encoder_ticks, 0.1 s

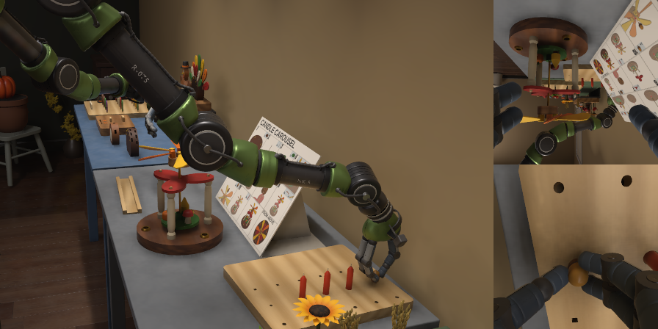R joints 40 34 46 14 -41 158, 580 -621 52, 0 0 -100, -90 43 0, 7, tips 0 -13 145, 12 11 146, -12 11 147. L joints 15 41 43 71 -83 151, 661 165 221, -33 -79 -51, 90 -43 8, 90, tips 0 54 145, 12 -53 146, -12 -53 146. Torso joints 705. Base. Camera -493 -1123 685, 73 61 -32, 65 -76 3
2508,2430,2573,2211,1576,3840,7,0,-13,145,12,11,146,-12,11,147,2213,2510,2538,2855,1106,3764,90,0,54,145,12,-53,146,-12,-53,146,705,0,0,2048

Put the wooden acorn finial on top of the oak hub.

2505,2412,2632,2200,1537,3854,0,0,-8,143,12,7,145,-12,7,145,2213,2509,2538,2855,1106,3764,90,0,55,145,12,-53,146,-12,-53,146,705,0,0,2048
